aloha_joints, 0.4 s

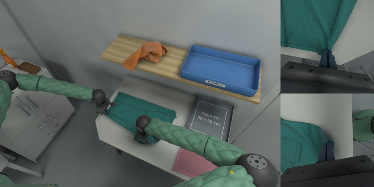R joints 99 60 -123 130 -104 68 -9, 557 -272 64, 0 1 -100, -99 17 0, 2. L joints 89 33 -112 109 81 -69 -22, 690 59 31, 0 0 -100, -99 16 0, 3. Torso joints 679. Base. Camera 169 -420 1072, 57 22 -79, 27 -96 -7
[1.557, 0.571, -1.953, 1.894, 1.420, -1.203, -0.379, 0.03, 1.722, 1.048, -2.145, 2.270, -1.820, 1.178, -0.153, 0.02, 0.679, 0.000, 0.000, 0.000]

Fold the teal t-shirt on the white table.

[1.584, 0.561, -1.958, 1.873, 1.454, -1.201, -0.401, 0.05, 1.776, 1.036, -2.120, 2.208, -1.722, 1.203, -0.232, 0.00, 0.678, 0.000, 0.000, 0.000]
